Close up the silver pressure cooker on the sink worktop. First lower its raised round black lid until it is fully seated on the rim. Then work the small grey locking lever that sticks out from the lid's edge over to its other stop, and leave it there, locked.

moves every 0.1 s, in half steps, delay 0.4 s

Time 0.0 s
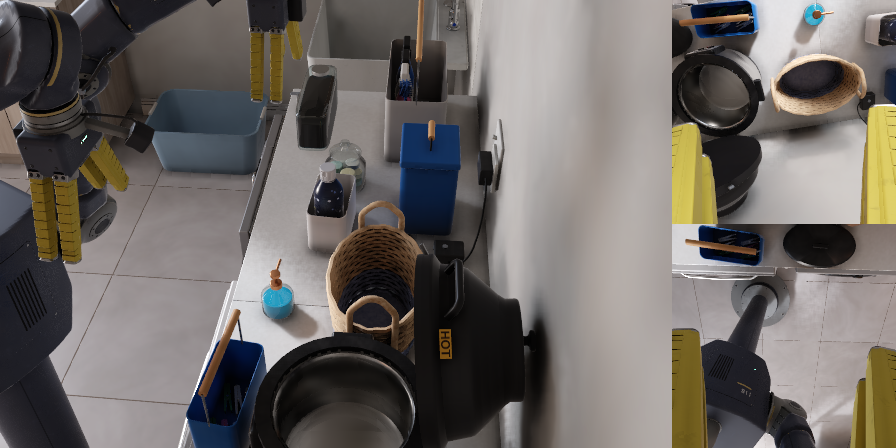C541 R423644420500600500481500402110e348625407 L478644504500600500519500598110e403626490

hold
L490514512502496508500
L476536530504492518500
L458560558510484532500
L445576580516478544500e508496518
L437578592524472552500e518498522
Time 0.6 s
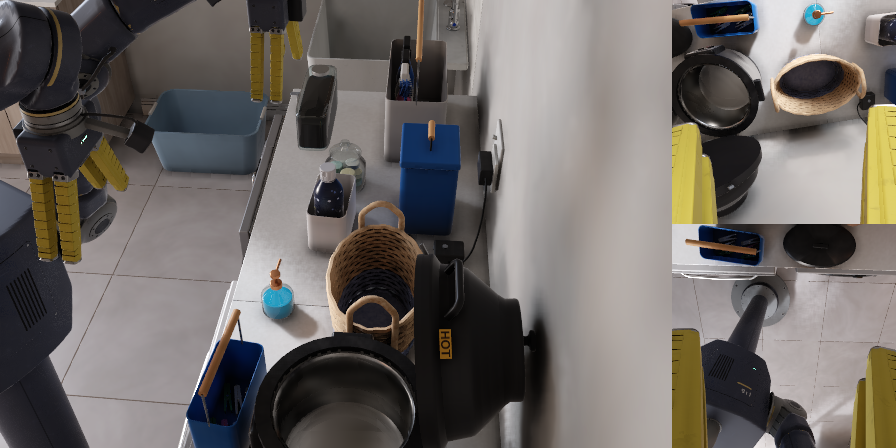C541 R423644420500600500481500402110e348625407 L478644504500600500519500598110e403626490

L435570596530468554500e530504518
L437556590536466554500e548520494
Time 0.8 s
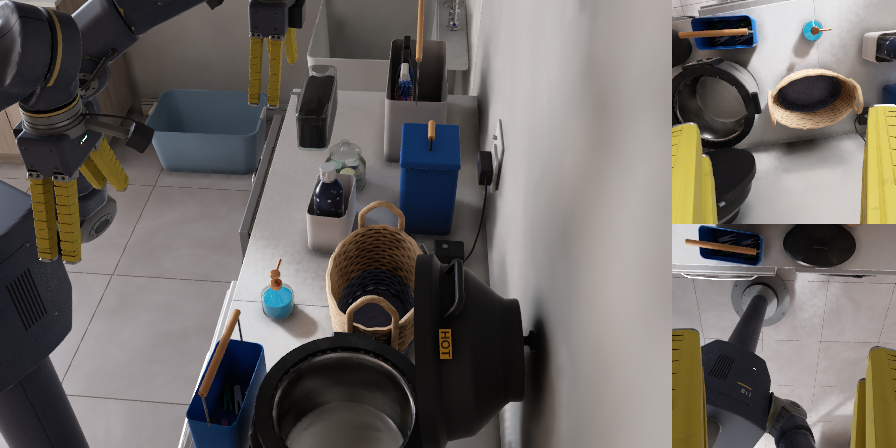C541 R423644420500600500481500402110e348625407 L475649508492600502515499599110e403626490

L441544582542466552500e564536470
L446530564544464550500e578556441
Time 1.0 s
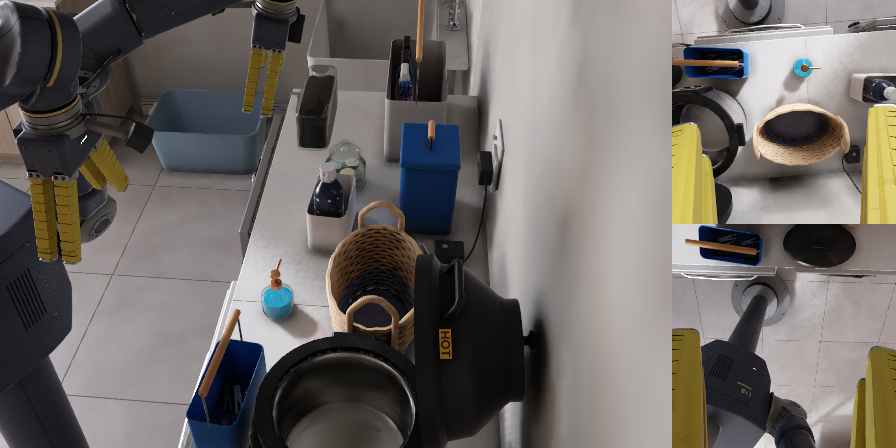C541 R423644420500600500481500402110e348625407 L469658518475596507507495600110e404625491

L452516544544464544500e587578423
L460504522540468536500e595600411
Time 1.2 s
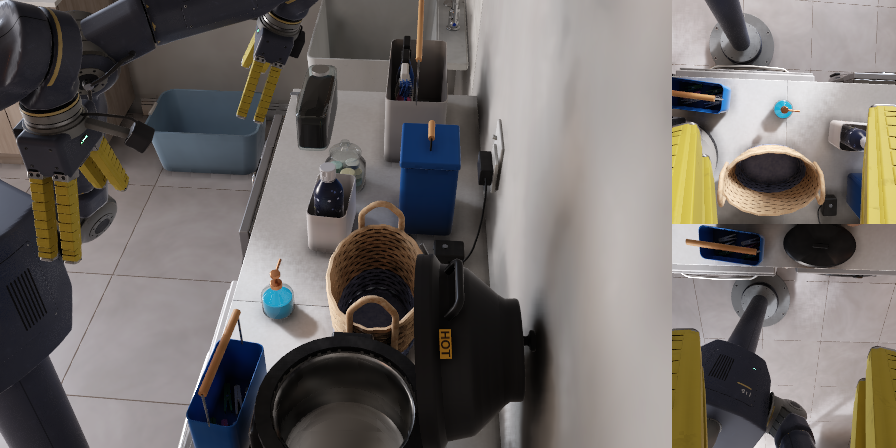C541 R423644420500600500481500402110e348625407 L462665528456589514497483599110e406626493

L470498502532474528500e599620409
L478494490528476522500e595628423
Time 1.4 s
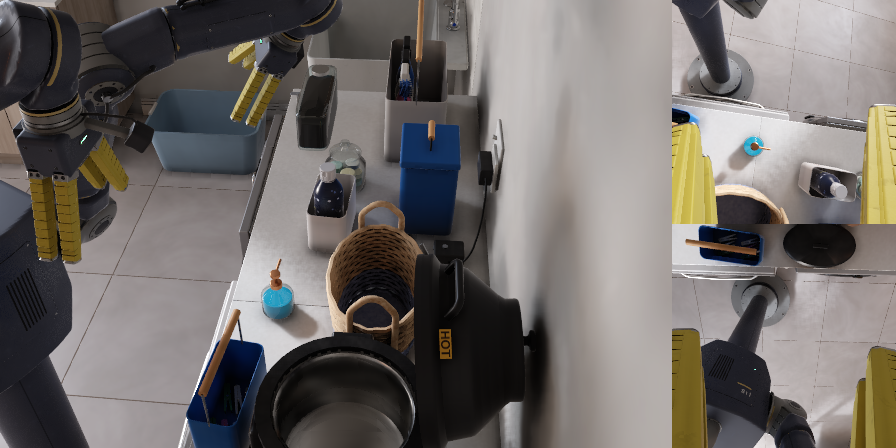C541 R423644420500600500481500402110e348625407 L456669536439577519489467594110e412629490

L482494484524478518500e596636441
L484494478522480516500e598650457
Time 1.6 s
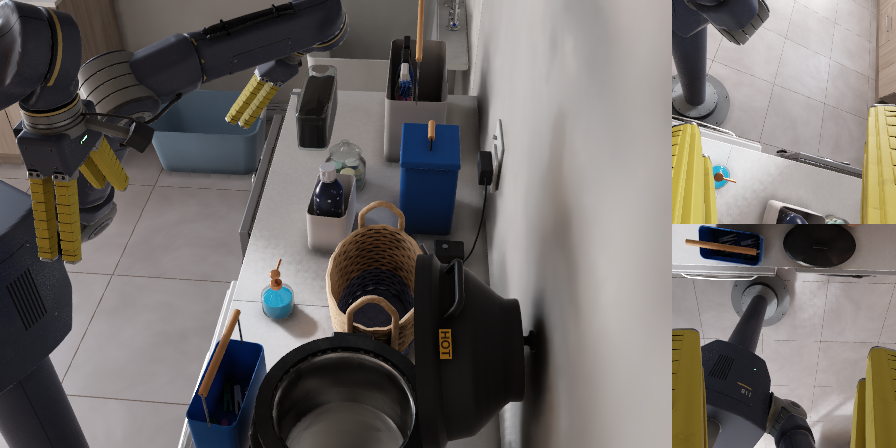C541 R423644420500600500481500402110e348625407 L451670540426564521483452586110e421636483

L486494472520480514500e598658477
L488494466518480512500e604670505
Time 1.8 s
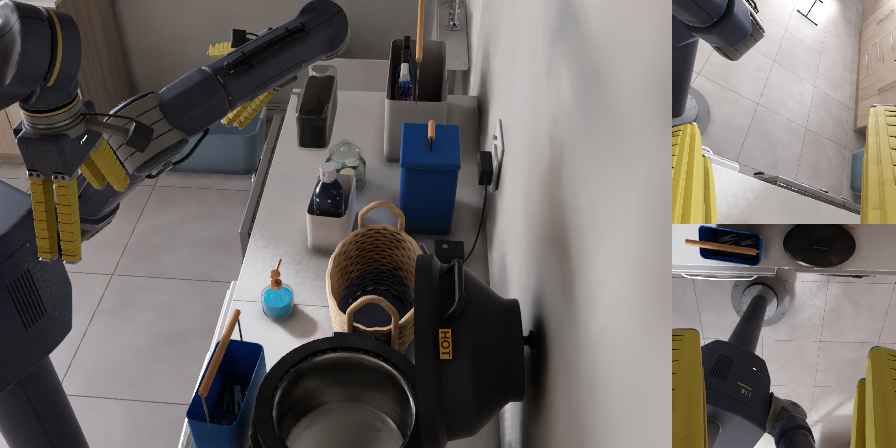C541 R423644420500600500481500402110e348625407 L448670540419555520479442579110e430648473

L488492462518480512500e602672535
L490494454518478510496e596668563
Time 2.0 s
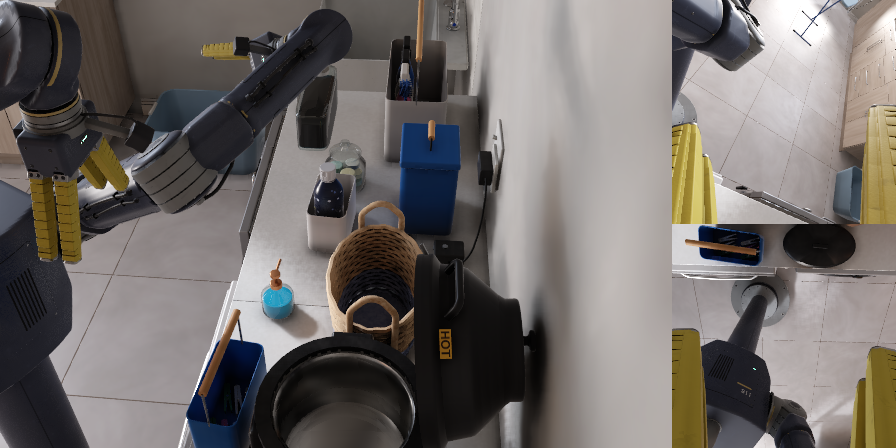C541 R423644420500600500481500402110e348625407 L446669539415550517476435572110e440661467

L490496446518476508500e587654593
L490496442518476506490e573630607
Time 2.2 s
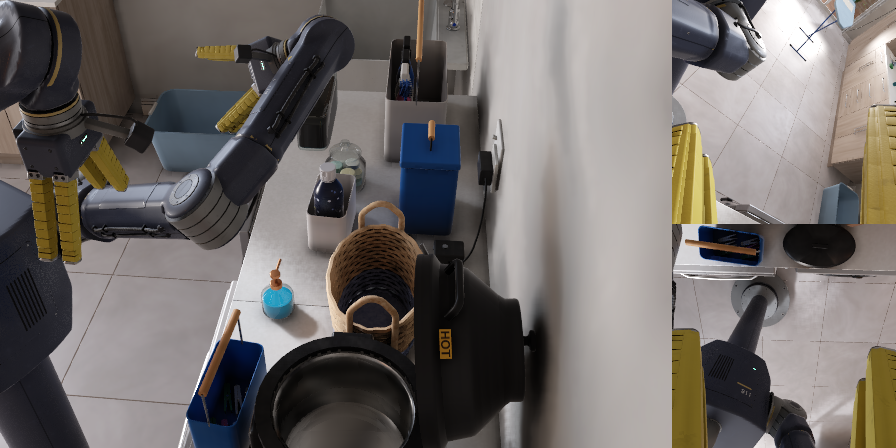C541 R423644420500600500481500402110e348625407 L444668535412545514474429565110e450677464

L492496434518472504500e561606626
L495498424520470500500e551580636
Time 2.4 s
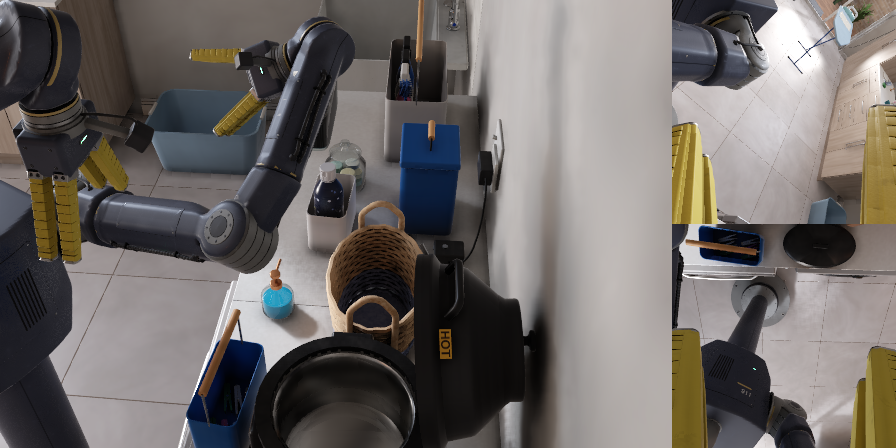C541 R423644420500600500481500402110e348625407 L443668531410542511472424559110e460694467

L497502418522468498494e535550624
L499506406526462494500e525522618
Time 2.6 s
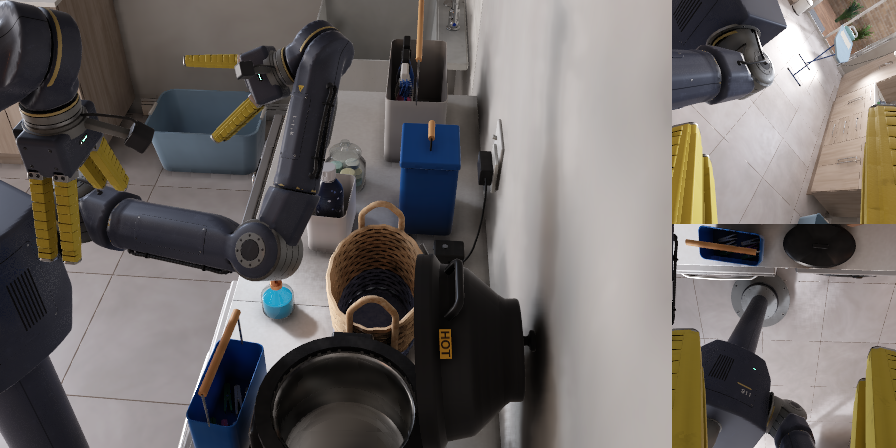C541 R423644420500600500481500402110e348625407 L441667526409540506468420551108e469710475

L503510392530458488500e519492620
L513516390534456482493e513466612
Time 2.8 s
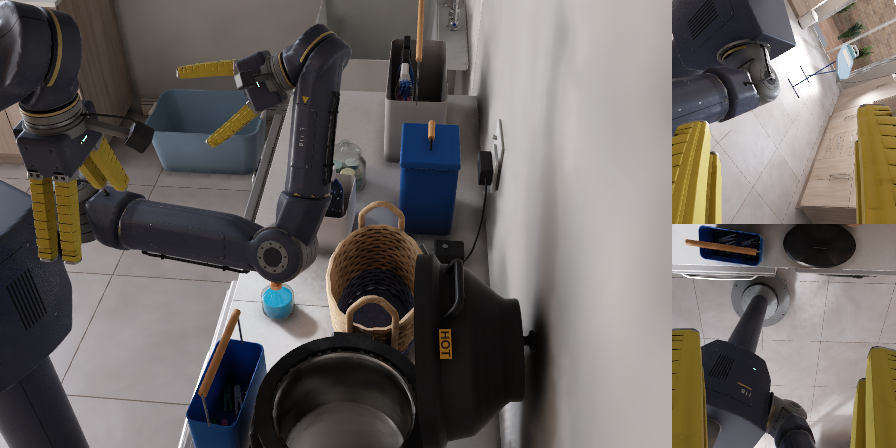C541 R423644420500600500481500402110e348625407 L440667518408540500464417542101e476721487

L521520400536456478500e505442606
L527522412536458474493e497424596
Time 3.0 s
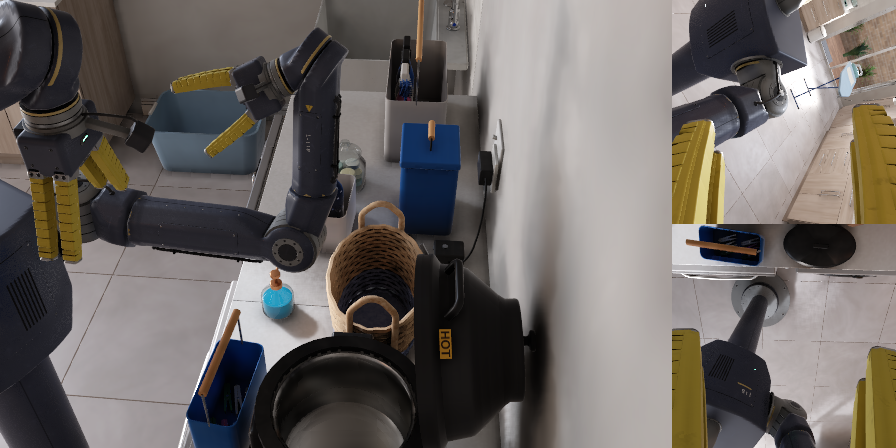C541 R423644420500600500481500402110e348625407 L439667510410542494458415531095e480726500

L533524430534462472500e489412588
L538524444534464472500e481406576
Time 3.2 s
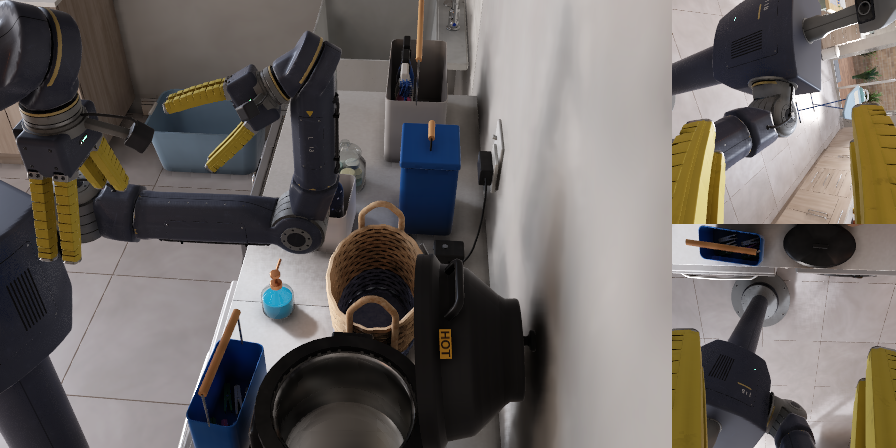C541 R423644420500600500481500402110e348625407 L440668498414549486450415514093e482726512

L542522454532466472493e474402564
L546520466530468472500e468400554
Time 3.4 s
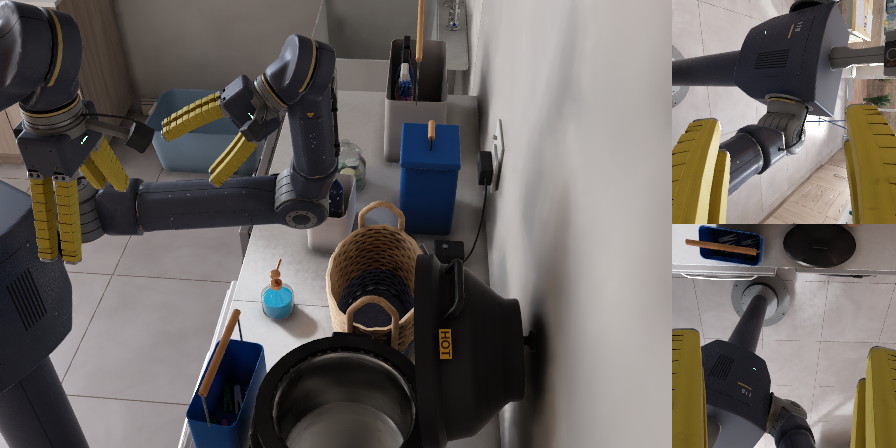C541 R423644420500600500481500402110e348625407 L442671488421558482442419495087e483720523

L550518474528470470493e462400542
L558516480528470466500e458398532
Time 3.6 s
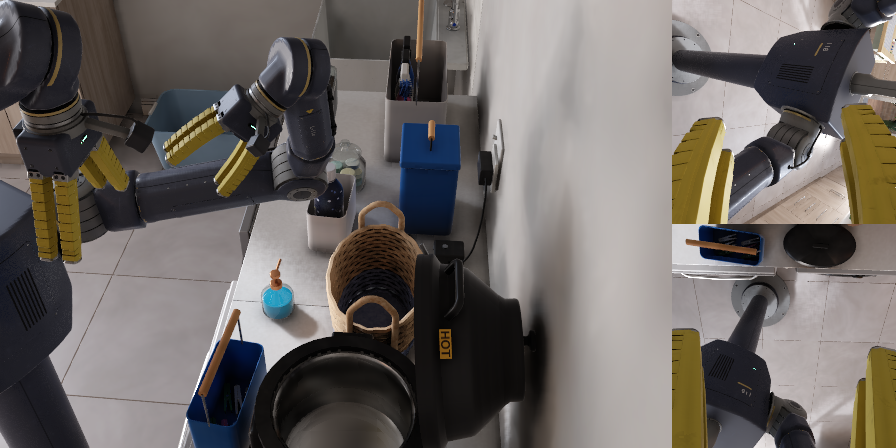C541 R423644420500600500481500402110e348625407 L445673481430568481435427478084e482711532

L566514484528470462500e454400520
L578512485528468458492e452404508
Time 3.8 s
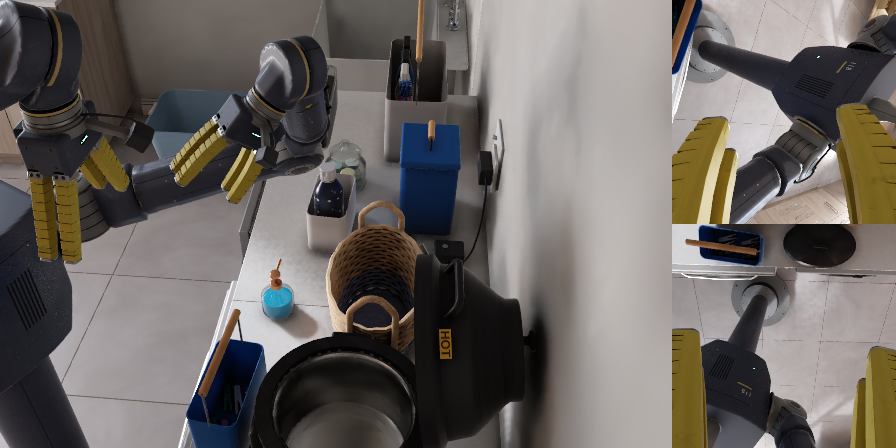C541 R423644420500600500481500402110e348625407 L449676476439577483432437462078e480700538

L598508487528464450500e446402496
L616498487524462442492e444404486
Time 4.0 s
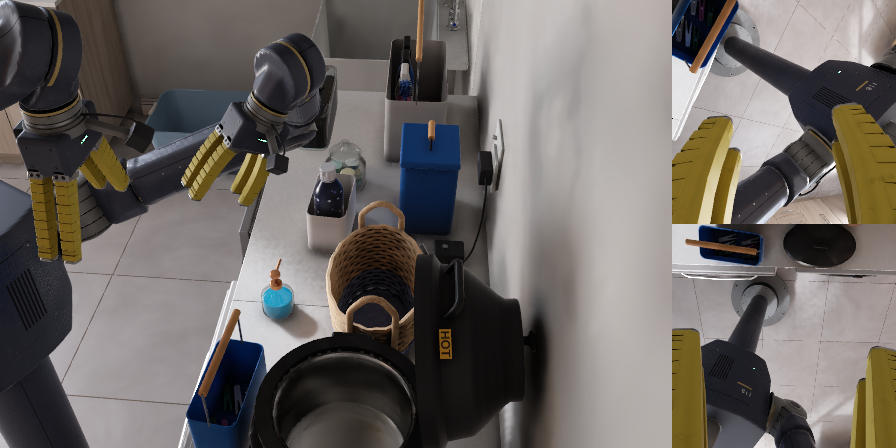C541 R423644420500600500481500402110e348625407 L454678473449585486430450449073e476690543

L628486485516460434500e448418478
L636476477505462432493e468448470
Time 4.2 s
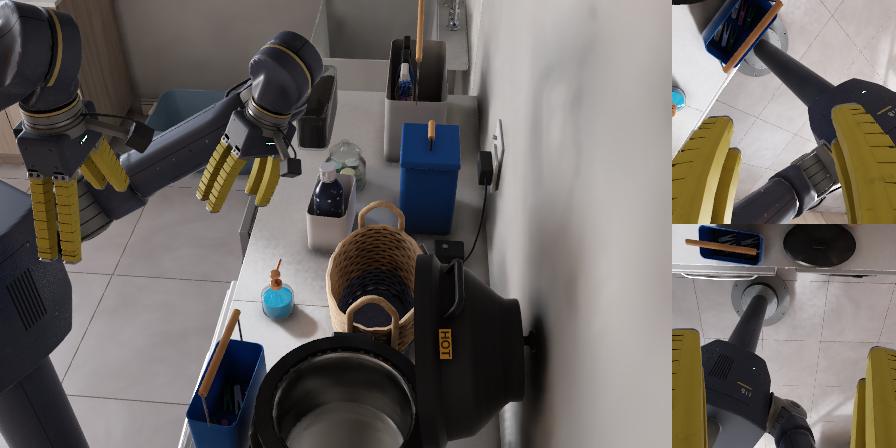C541 R423644420500600500481500402110e348625407 L461679472462592490430465438070e471679545

L640466465495466432500e492480466
L636456451483472432500e510506464
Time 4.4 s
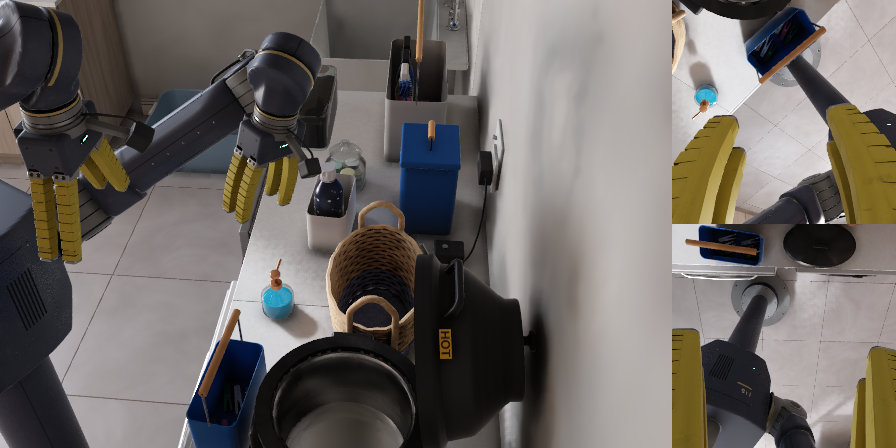C541 R423644420500600500481500402110e348625407 L472680470480598496434484426064e466669544

L628446439472476434500e522524468
L617440427462482440500e530536470
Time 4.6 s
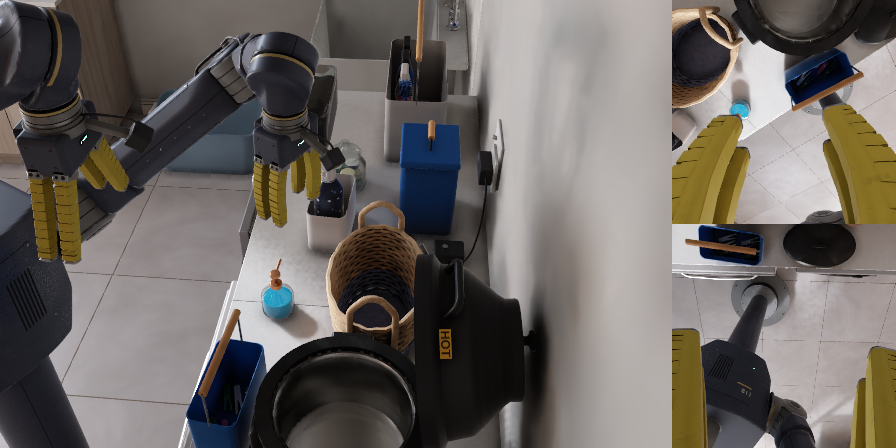C541 R423644420500600500481500402110e348625407 L485679468504600500443502418058e460660542

L605432413450488446500e536548468
L585432411446494454500
